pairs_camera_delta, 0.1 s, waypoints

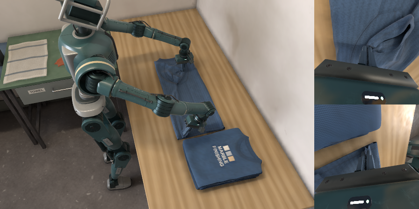R 158 158 1550, -48 65 58, -85 -18 -50, 3. L 176 -234 1871, 2 65 76, -97 19 -13, 2. Base. Camera 2114, -3 -65 -76

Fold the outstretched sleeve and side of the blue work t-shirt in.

R: position x=+0 y=+0 z=+0 rotation rx=-0.2 ry=+0.4 rz=-0.4 grip=-2 | L: position x=+0 y=+0 z=-1 rotation rx=+0.8 ry=-0.4 rz=+0.0 grip=-1 | base forward=-1 left=+0 turn_left=+0.0
